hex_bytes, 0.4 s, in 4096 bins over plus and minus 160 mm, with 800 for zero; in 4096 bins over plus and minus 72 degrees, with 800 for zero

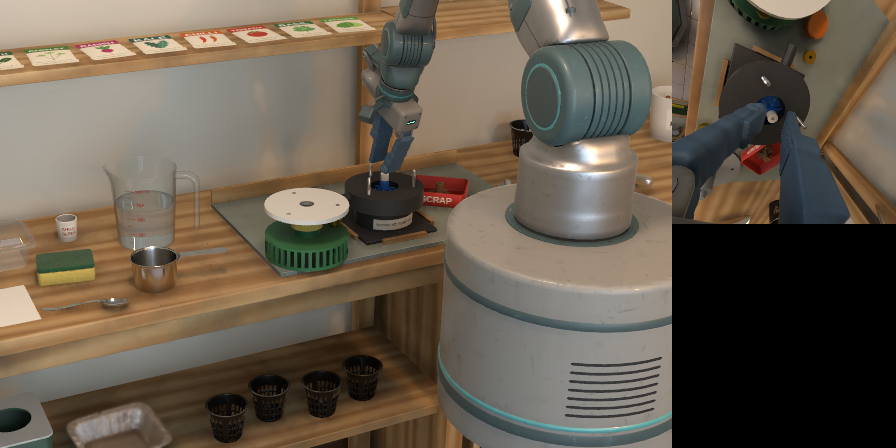R 92 722 1930, -14 94 31, -51 -34 79, 24. Base. Camera 867, 1 41 91, 100 -2 0

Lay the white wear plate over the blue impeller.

A3C72666A70373758ABC6800800800
